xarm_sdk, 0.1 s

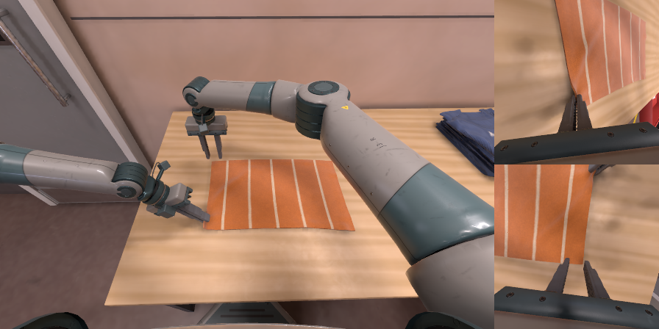R 652 128 866, -1 -4 -100, 1 100 -4, 36. L 414 139 822, 1 -56 -83, 1 -83 56, 3. Base. Head 0 50. Camera 133 3 1433, 64 0 -77, 0 -100 0
right.set_servo_cartesian([652.1, 127.6, 865.9, -177.5, -0.5, 179.5])
right.set_gripper_position(237)
left.set_servo_cartesian([414.3, 139.4, 822.3, 145.8, 0.0, 0.6])
left.set_gripper_position(23)
base.move(0.0, 0.0, 0.0)
head.move(-0.1, 50.1)

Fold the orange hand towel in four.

right.set_servo_cartesian([654.7, 133.9, 855.8, -176.9, -0.2, 180.3])
left.set_servo_cartesian([414.1, 139.0, 822.3, 145.9, 0.0, 0.6])
left.set_gripper_position(40)
